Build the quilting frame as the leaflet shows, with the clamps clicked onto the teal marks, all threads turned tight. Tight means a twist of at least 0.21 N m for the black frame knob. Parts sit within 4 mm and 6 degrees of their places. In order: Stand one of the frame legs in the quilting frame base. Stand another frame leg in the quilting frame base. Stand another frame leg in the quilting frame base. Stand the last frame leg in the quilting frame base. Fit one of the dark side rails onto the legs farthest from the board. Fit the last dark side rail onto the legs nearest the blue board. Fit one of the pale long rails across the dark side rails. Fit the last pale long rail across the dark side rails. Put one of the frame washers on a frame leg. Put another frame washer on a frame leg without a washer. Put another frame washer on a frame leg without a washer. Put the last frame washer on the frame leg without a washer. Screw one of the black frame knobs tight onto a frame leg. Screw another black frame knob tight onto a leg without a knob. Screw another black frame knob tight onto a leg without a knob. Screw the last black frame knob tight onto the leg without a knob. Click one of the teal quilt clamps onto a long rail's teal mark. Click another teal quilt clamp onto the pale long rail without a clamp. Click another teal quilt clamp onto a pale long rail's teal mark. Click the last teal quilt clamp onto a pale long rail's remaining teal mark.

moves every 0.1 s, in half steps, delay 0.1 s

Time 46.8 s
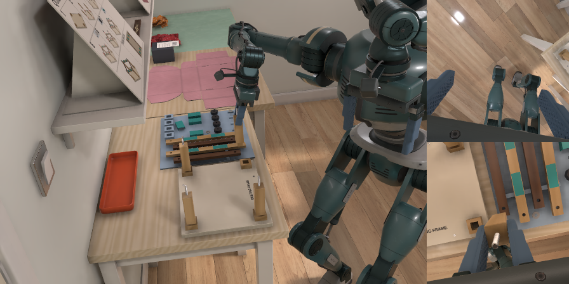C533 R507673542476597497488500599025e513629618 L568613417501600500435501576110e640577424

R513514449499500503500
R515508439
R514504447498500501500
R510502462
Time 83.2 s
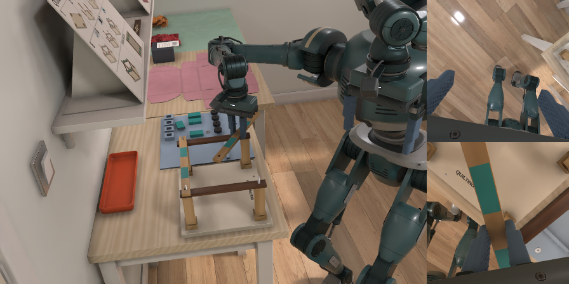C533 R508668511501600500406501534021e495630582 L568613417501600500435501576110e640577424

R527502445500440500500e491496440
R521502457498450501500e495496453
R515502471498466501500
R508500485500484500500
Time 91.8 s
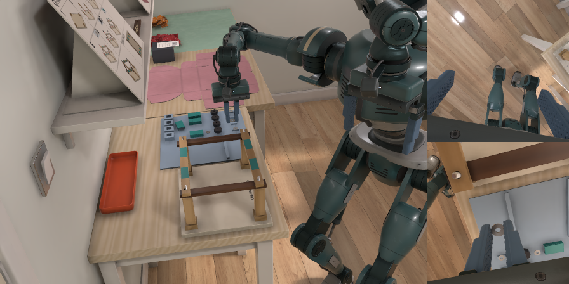C533 R502671544500600499401500488016e514630619 L568613417501600500435501576110e640577424

R463462409
R461482401
R461496399
R461502399
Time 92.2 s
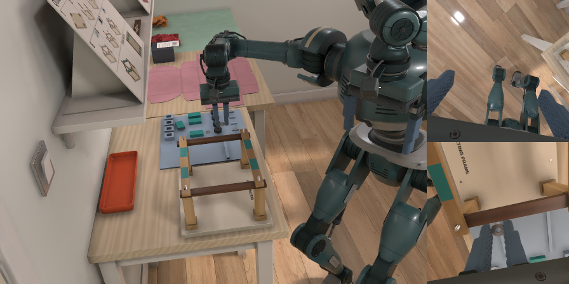C533 R493663520500600500401500488016e498629593 L568613417501600500435501576110e640577424

R461504399
R460502397e481492400 Le500500500
R460502397e489490399
R460502397e497490402
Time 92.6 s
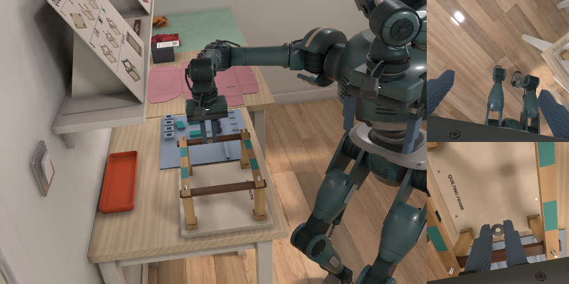C533 R484664498501600500401501488016e494628570 L568613417501600500435501576110e640577424

R461502399
R459502400
R459504400
R460504404
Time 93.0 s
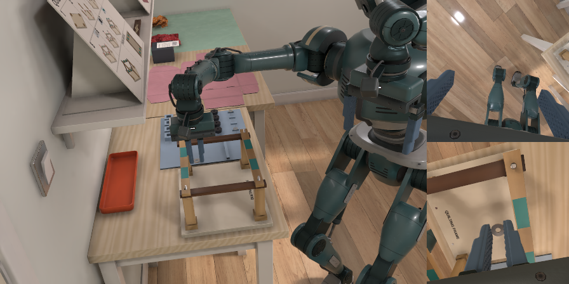C533 R476664478501600500401501488016e495626552 L568613417501600500435501576110e640576424

R469502422
R478502444
R486502471
hold
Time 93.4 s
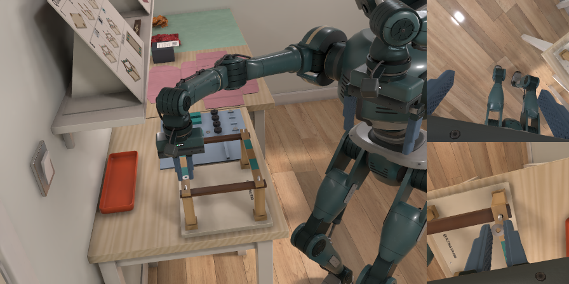C533 R471664462500600500401500488016e504623529 L568613417501600500435501576110e640576424

R496500500
hold
hold
hold
R500506500
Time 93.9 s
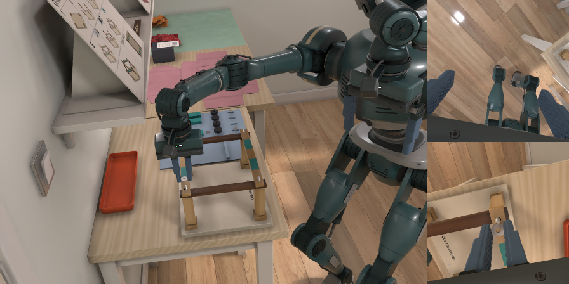C533 R470664462500600499401499488016e504623529 L568613417501600500435501576110e640576424

R500510500
R500512500
R500512500
R500512500
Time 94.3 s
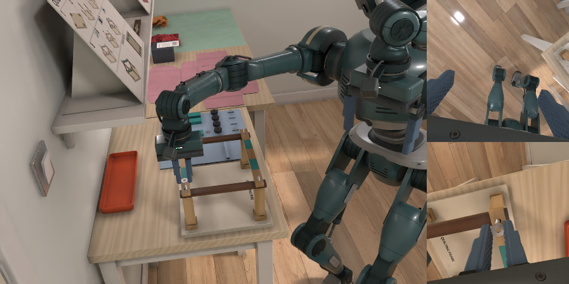C533 R470666462500600499401499488016e503625529 L568613417501600500435501576110e640576424

R500510500
R500510500
R500512500
R500510500
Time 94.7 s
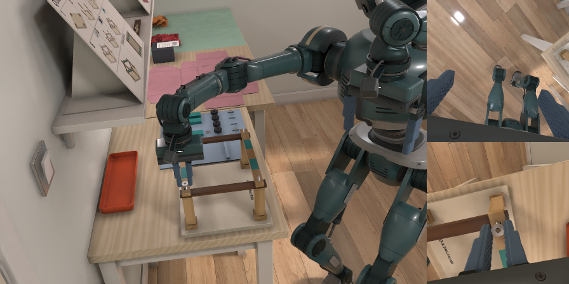C533 R470668462500600499401499488016e503626530 L568613417501600500435501576110e640576424

R500506500
R500506500
R500506500
R500508500
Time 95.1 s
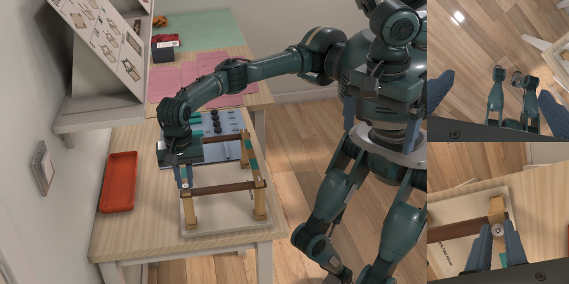C533 R470670462500600499401499488016e503627530 L568613417501600500435501576110e640576424

R500510500
R500510500
R500508500
hold
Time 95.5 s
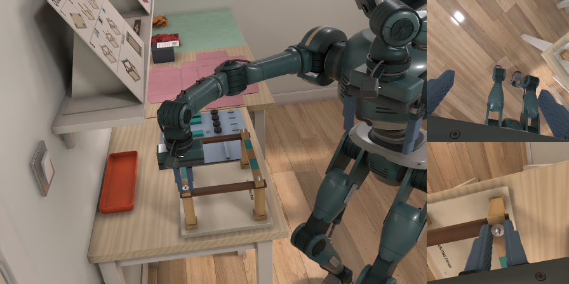C533 R470672462500600499401499488016e503628530 L568613417501600500435501576110e640576424

R500500500
hold
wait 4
R500500500500500500512
hold
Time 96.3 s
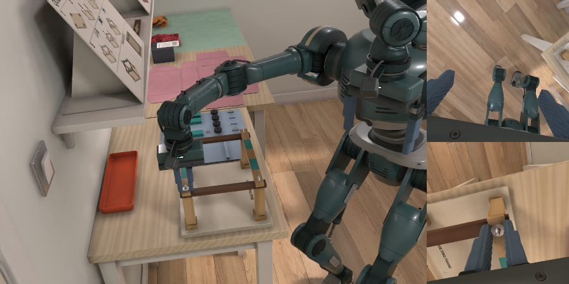C533 R470672462500600499401499488022e503628530 L568613417501600500435501576110e640576424

hold
hold
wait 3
R501486502
R500462509
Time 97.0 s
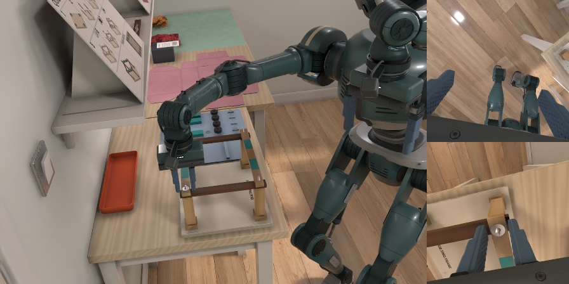C533 R470672462500600499401500488028e503628530 L568613417501600500435501576110e640576424

R501460535500508500500
R504480569500520500500
R507496592500526500500
R509500602499526498500
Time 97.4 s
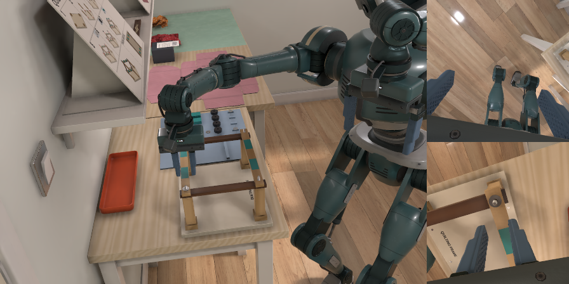C533 R471666476499600499400499500028e497628545 L568613417501600500435501576110e640576424

R510500604499526498500
R509502607502528499500e487508608
R511502606502528499500e497504606
R511502606501526497500e505506604
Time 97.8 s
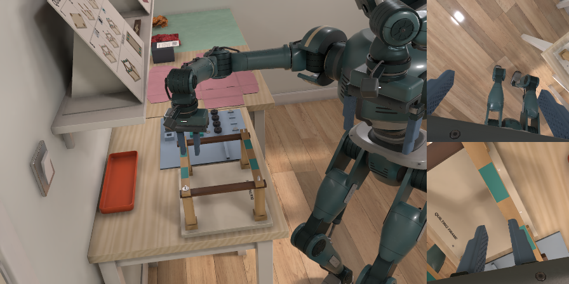C533 R473666499499600499402499521028e494630570 L568613417501600500435501576110e640576424

R511500606501526497500e513508600
R508500605501528497500e520502601
R510502604501528497500
R510504604502526499500
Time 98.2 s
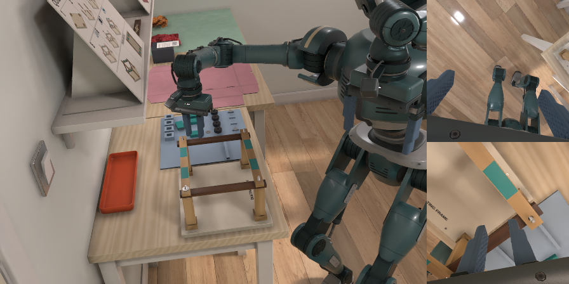C533 R475666519499600499407500538028e496631587 L568613417501600500435501576110e640576424

R510512604500526500500
R509524602500528500500
R509536598501528497500
R507544594501526497500
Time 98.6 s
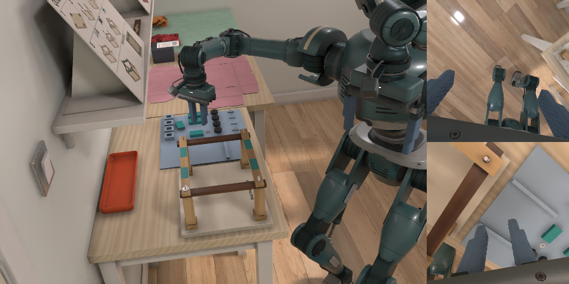C533 R477670542499600499417500556028e505631608 L568613417501600500435501576110e640576424

R507550590500526500500
R507552590500526500500
R507552590500526500500
R507554590500526500500
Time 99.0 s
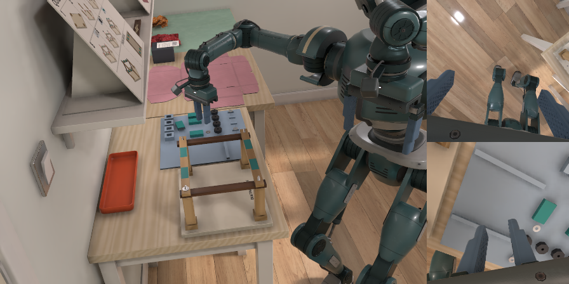C533 R479682564500600499432501574028e522628627 L568613417501600500435501576110e640576424

R509554589502526499500
R508552587502526499500
R507544574500522500500e543492526
R504532556500516500500e534498519
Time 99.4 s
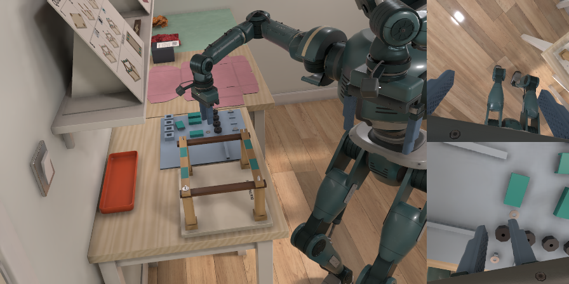C533 R481694583500600499447501585028e534624635 L568613417501600500435501576110e641576424

R502520532500510500500e518494509
R502508514
R499500503
hold
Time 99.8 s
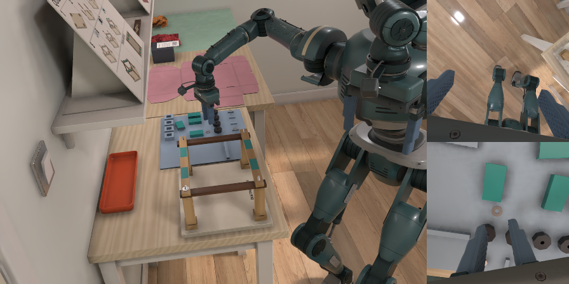C533 R481696587500600499451501587028e536623636 L568613417501600500435501576110e641576424

hold
R496510497
R493526495
R491534495
R495530498
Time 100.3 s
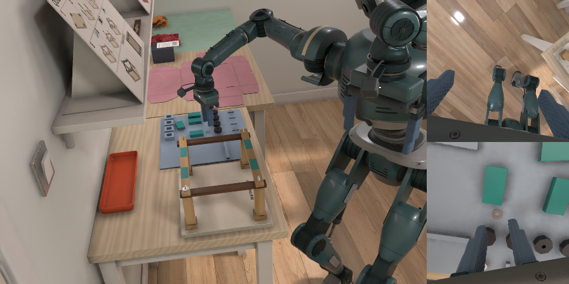C533 R480700586500600499451501587028e534624634 L568613417501600500435501576110e641576424

R496524497
R499522498
R500520500
R500520500
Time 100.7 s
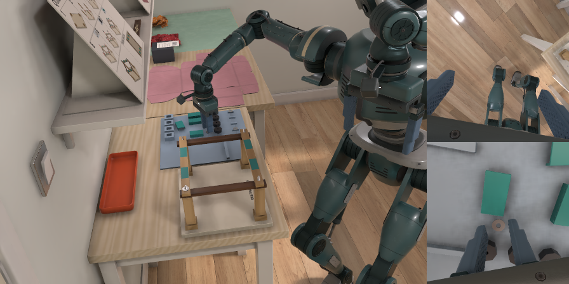C533 R479706586501600499451501587028e532624633 L568613417501600500435501576110e640576424

R500514500
R500506500
hold
R500506500500500500500
R500506500500500500486
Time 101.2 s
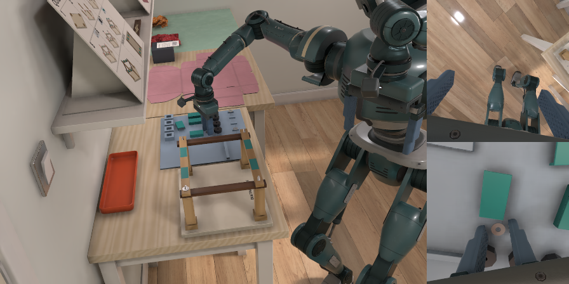C533 R479707586500600499451501587028e531624633 L568613417501600500435501576110e641576424

hold
hold
hold
hold
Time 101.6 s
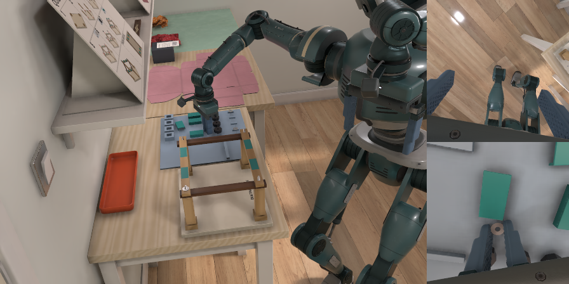C533 R479707586500600499451501587016e531624633 L568613417501600500435501576110e640576424

hold
R502480495
R505452487
R511436464
R518434440
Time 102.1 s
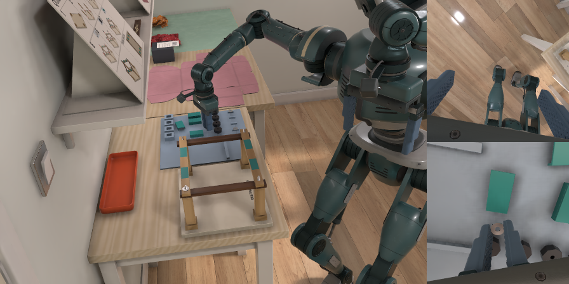C533 R480700584500600499451501587016e533624634 L568613417501600500435501576110e640576424

R522436425
R525436419
R527436418
R527436418
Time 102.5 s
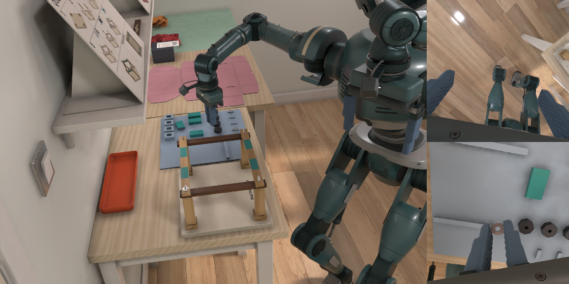C533 R486684565500600499451501587016e526626630 L568613417501600500435501576110e640576424

R525436419
R525438419
R528442415
R526446412
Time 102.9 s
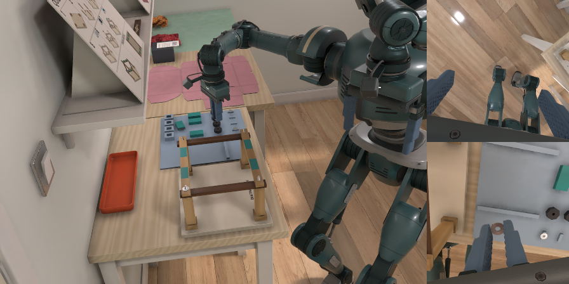C533 R492670547500600499451500587016e513630618 L568613417501600500435501576110e640576424

R528460407e439502418 Le498500501
R531474403
R532486400
R531498399
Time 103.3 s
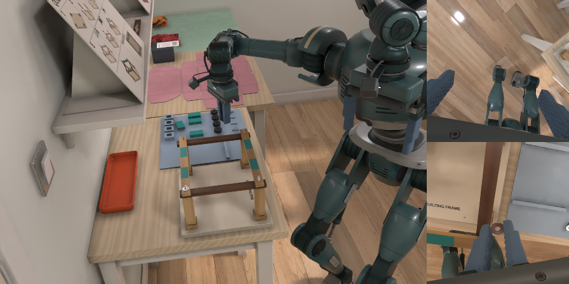C533 R499663526500600500451500587016e500630598 L568613417501600500435501576110e640576424

R533502398
R533502398e475482401 Le500500500
R533502398e483476400
R531500399e490486396
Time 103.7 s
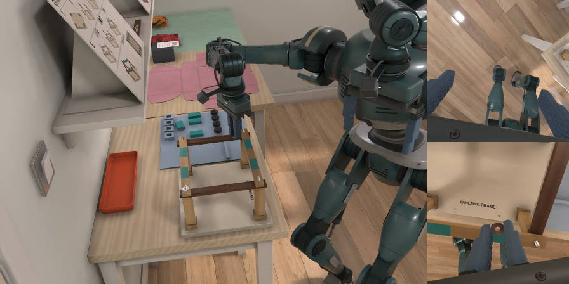C533 R505664506500600500451500587016e495629581 L568613417501600500435501576110e640576424

R531502399e497494397
R531502399e504494403
R532502400
R532502405
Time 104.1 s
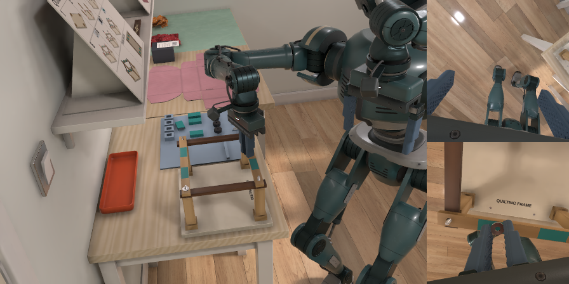C533 R513664484501600500451500587016e494626558 L568613417501600500435501576110e640576424

R525502423
R516500446
R507500472
hold
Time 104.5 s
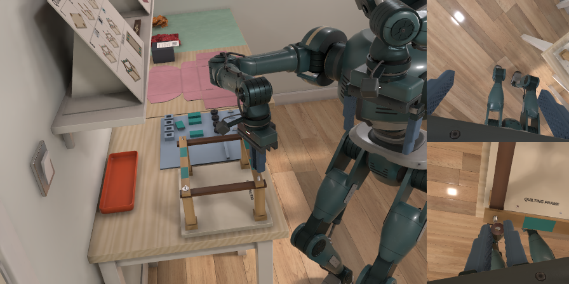C533 R518664469500600500451500587016e498626541 L568613417501600500435501576110e640576424

R500500500
R500500500
hold
R500506500
R498510501
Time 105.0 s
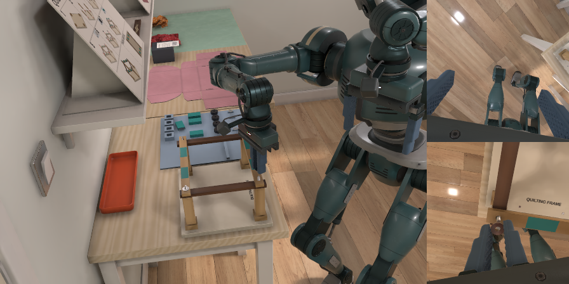C533 R518664468500600499451501587016e498626540 L568613417501600500435501576110e640576424

R498512501
R500512500
R501510502
R501510502
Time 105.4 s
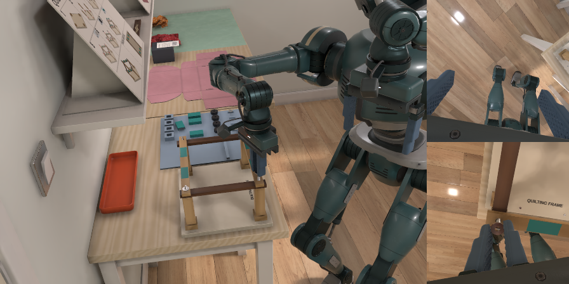C533 R518667468500600499451501587016e498627540 L568613417501600500435501576110e640576424

R500512500
R500512500
R500508500
R500506500
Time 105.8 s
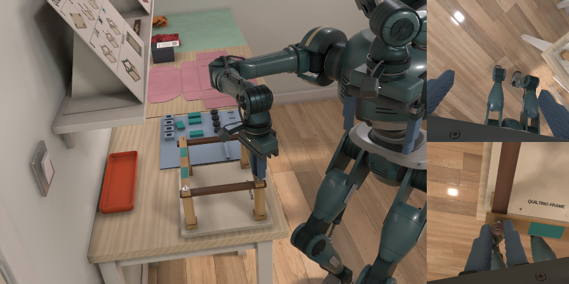C533 R518669468500600499451501587016e498628540 L568613417501600500435501576110e640576424

R500506500
R500506500
R500508500
R500510500
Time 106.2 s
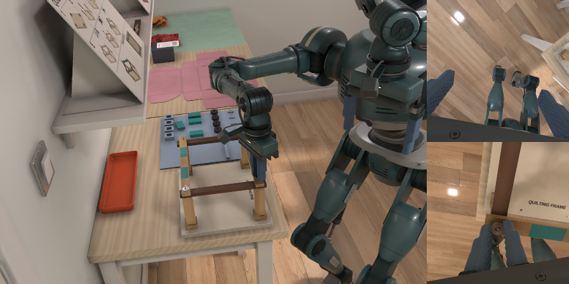C533 R518671468500600499451501587016e498629541 L568613417501600500435501576110e640576424

R500512500
R500510500
hold
R500500500
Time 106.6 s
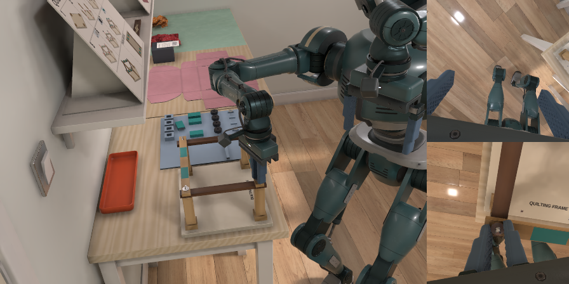C533 R518672468500600499451501587016e498630541 L568613417501600500435501576110e640576424

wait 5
R500500500500500500512
hold
hold
hold
